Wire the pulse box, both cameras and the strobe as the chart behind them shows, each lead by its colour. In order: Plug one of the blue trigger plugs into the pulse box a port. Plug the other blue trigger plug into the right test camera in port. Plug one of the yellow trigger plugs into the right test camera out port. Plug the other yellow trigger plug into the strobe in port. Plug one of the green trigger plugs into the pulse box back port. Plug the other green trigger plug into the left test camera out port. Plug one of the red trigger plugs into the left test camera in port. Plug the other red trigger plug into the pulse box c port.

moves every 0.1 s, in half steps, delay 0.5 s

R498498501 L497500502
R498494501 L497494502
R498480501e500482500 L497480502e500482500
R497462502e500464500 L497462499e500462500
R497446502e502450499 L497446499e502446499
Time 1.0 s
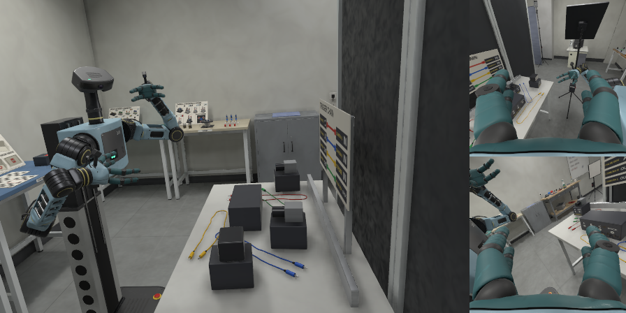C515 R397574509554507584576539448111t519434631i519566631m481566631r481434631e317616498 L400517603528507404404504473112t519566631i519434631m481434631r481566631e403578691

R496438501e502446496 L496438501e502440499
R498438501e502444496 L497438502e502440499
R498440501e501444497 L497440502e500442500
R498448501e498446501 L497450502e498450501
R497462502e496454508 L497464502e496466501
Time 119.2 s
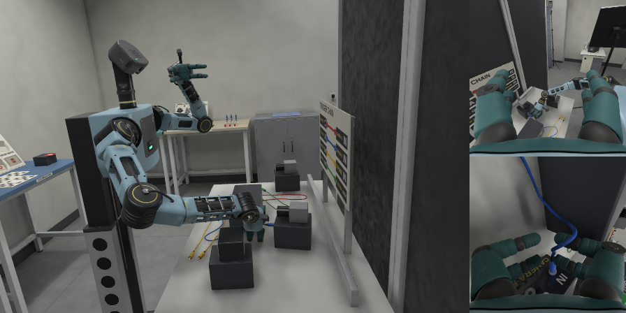C515 R511638505519570569516428568016t519484609i519516609m481516609r481483609e435580433 L455499559536507407407504464112t519566631i519434631m481434631r481566631e451560646

R511498551500488500500 B500499477
R509498549500490500500 B500499478
R509496545500490500500 B500500479
R510498543500490500500 B500500480
R508498541500492498500 B500499481
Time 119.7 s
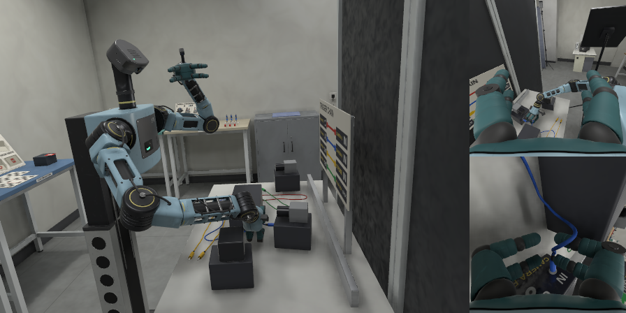C515 R511638505519570569516428568016t519484609i519516609m481516609r481483609e433582435 L457499552527507404404504473112t519566631i519434631m481434631r481566631e460560639

R510500539499492498500 B500499482
R508500537500492500500 B500500483
R507498533500492500500 B500500485
R505498532500494500500 B500500486
R505498528499496498500 B500500488
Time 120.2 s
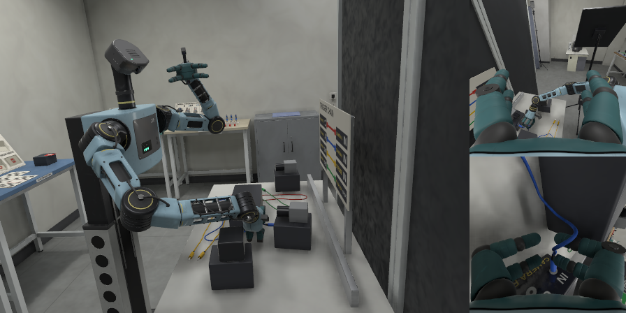C515 R511638505519570569516428568016t519484609i519516609m481516609r481483609e431584438 L457499546520507402402504481112t519566631i519434631m481434631r481566631e468560633

R504498524500496500500 B500500490
R504498520500496500500 B500499491
R503498514 B500499493
R500498513500498500500 B500500495
B500500496
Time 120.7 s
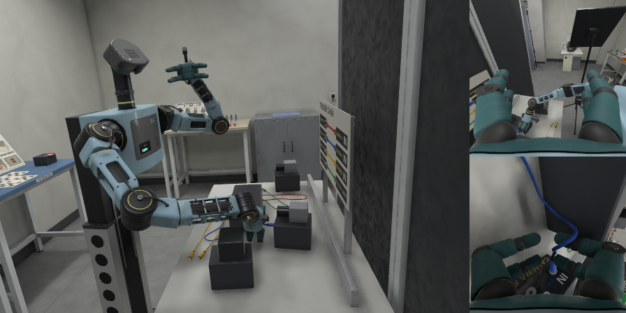C515 R511638505519570569516428568016t519484609i519516609m481516609r481483609e430585441 L458499541514507401401504487112t519566631i519434631m481434631r481566631e473560627

R500498506
hold
hold
hold
hold
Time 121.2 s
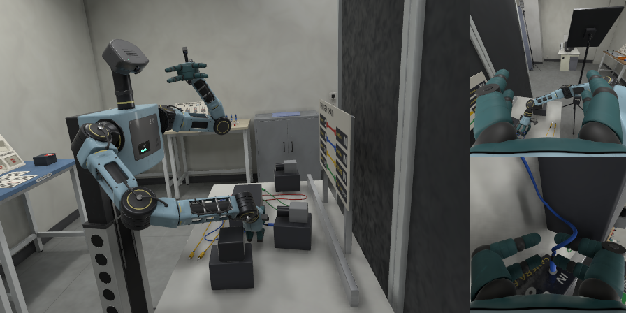C515 R511638505519570569516428568016t519484609i519516609m481516609r481483609e429585442 L457499539511507401401504490112t519566631i519434631m481434631r481566631e476560625

L490498497499504504500
L478498493499512515500e500500500
L461496486497524533500e500502500
L445490484496538553500e499502503
L428482483495550574500e500504500
L419468489497562597500e499504498
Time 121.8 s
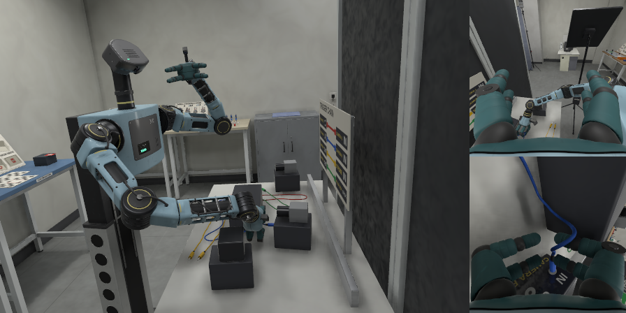C515 R511638505519570569517428568016t519484609i519516609m481516609r481483609e429585443 L457499539510507401401504490112t519566631i519434631m481434631r481566631e476560624

L416450498499570621500e499506498
L431428508506578645500e499506498
L459408517514584667500e501510496
L504390518520590686500e501510496
L563386509527592705500e500512489
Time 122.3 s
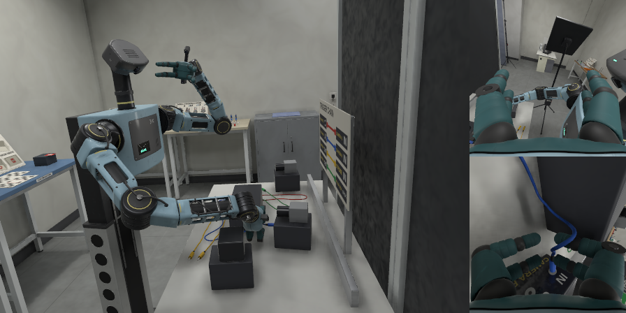C515 R511638505519570569517428568016t519484609i519516609m481516609r481483609e429585443 L447497536484504401406470514112t519566631i519434631m481434631r481566631e476560624

L628400490535592719500e500516489
L693436462539592732500e500518489
L756494427541590749500
L812574393538586769500
L833662375528572777500e509516471
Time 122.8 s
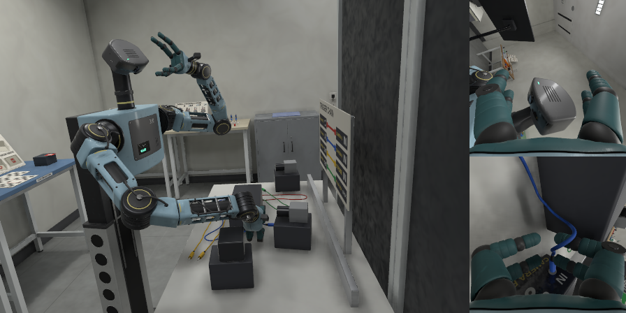C515 R511638505519570569517428568016t519484609i519516609m481516609r481483609e429585443 L437479538447464423507408538112t519566631i519434631m481434631r481566631e476560624

L814740376516552773500e512518462
L761794393508528759500e512516457
L694820419504506741500e512512457
L626822448504486718500e512508457
L569802473508472693500e511506460
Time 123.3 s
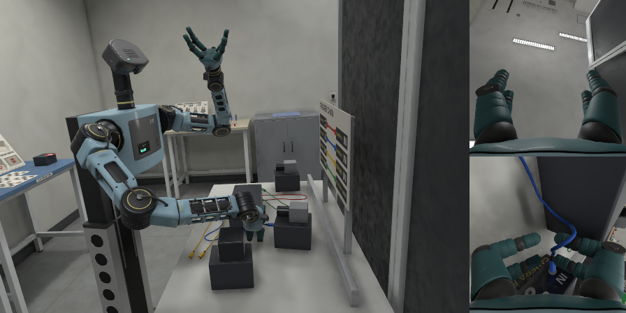C515 R511638505519570569517428568016t519484609i519516609m481516609r481483609e429585443 L487473526508433426590537476112t519566631i519434631m481434631r481566631e476562623

L525768493511464666500e510504462
L496724508514462639500e509500467
L482678515517464611500e507500472
L476630517517468583500e506500475
L478586514513478555500e504500482
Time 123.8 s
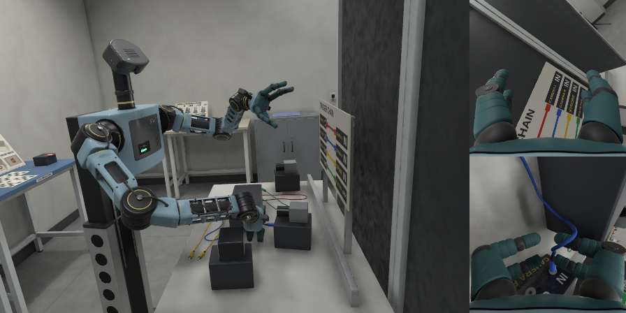C515 R511638505519570569517428568016t519484609i519516609m481516609r481483609e429585442 L536537506557512419442576470112t519566631i519434631m481434631r481566631e478565614

L484546510509486531500
hold
hold
hold
hold
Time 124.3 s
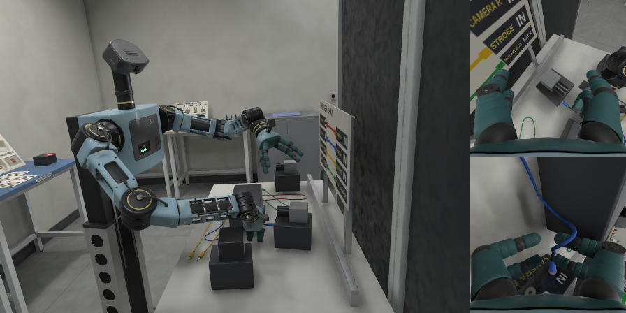C515 R511638505519570569517428568016t519484609i519516609m481516609r481483609e429585442 L536581508539566435412507453112t519566631i519434631m481434631r481566631e480567609

hold
hold
L496496499
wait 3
L508510482t500494500i500506500m500506500r500494500
L522522460t500488500i500512500m500512500r500488500
L536546434t500488500i500512500m500512500r500488500
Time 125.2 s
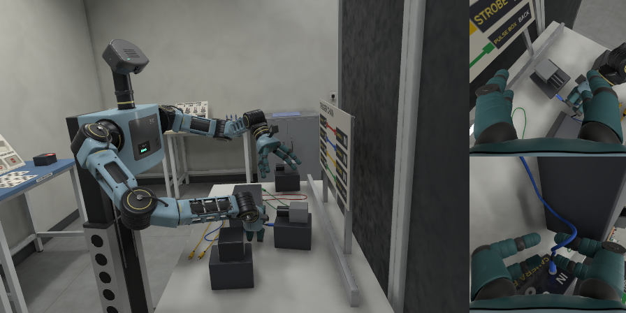C515 R511638505519570569517428568016t519484609i519516609m481516609r481483609e429585442 L534585509535571439413500450112t519566631i519434631m481434631r481566631e480566607

L542562421t500489500i500511500m500511500r500489500
L537572427t500489500i500511500m500511500r500489500
L526570444499500498500t500489500i500511500m500511500r500489500
L517562464t500489500i500511500m500511500r500489500
L510550480t500489500i500511500m500511500r500489500
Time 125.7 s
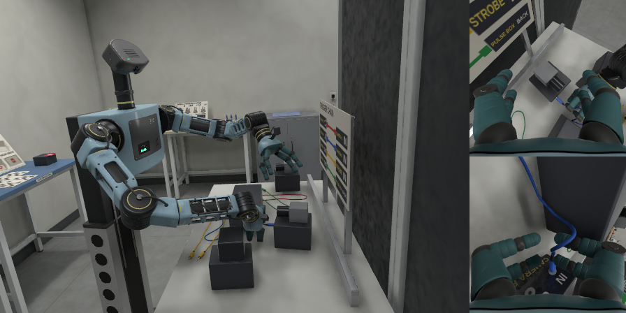C515 R511638505519570569517428568016t519484609i519516609m481516609r481483609e429585442 L537587505535571439413500450100t519557631i519442631m481442631r481558632e480567604

L505538490t500489500i500511500m500511500r500489500
L502528495t500488500i500511500m500511500r500489500
Lt500488500i500512500m500512500r500488500
Lt500487500i500512500m500512500r500488500
Lt500487500i500513500m500513500r500487500
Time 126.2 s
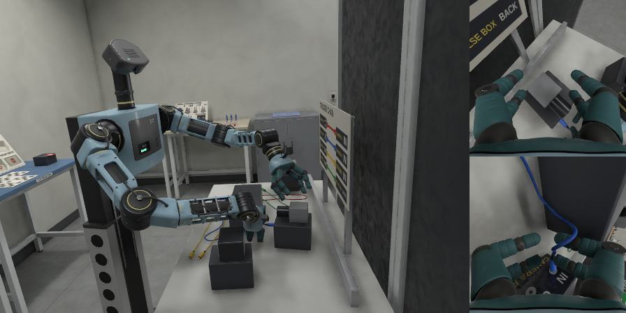C515 R511638505519570569517428568016t519484609i519516609m481516609r481483609e429585442 L544601491535571439413500451067t519541631i519457631m481457631r481543631e480569588

Lt500494499i500513499m500513499r500487499
Lt500495499i500506499m500506499r500494499
Li500506500m500506500r500494500
L496502501t500496499i500505498m500505498r500495498
L496508501t500500501i500501500m500501500r500499500
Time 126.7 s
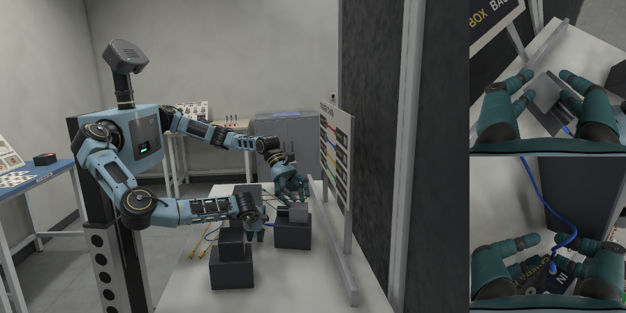C515 R511638505519570569517428568016t519484609i519516609m481516609r481483609e429585442 L545606490535571439413500450033t519522632i519473632m481473632r481526632e479571585

L496512501t500497499i500505498m500505498r500495498
L498516501t500493497i500511496m500511496r500489496
L498518501t500490496i500515494m500515494r500485494
L501516504t500503502i500497502m500498502r500502502
L504512505m500491504r500507504
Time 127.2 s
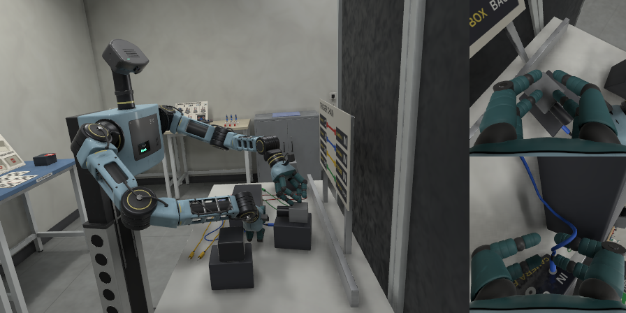C515 R511638505519570569517428568016t519484609i519516609m481516609r481483609e429585442 L545606490535571439413500450014t519515630i519485630m481485630r481515631e479571585

Lm500488505r500511505
Lm500487505r500511505
Lt500501500m500487505r500512505
Lm500486505r500513505
Lm500486505r500513505
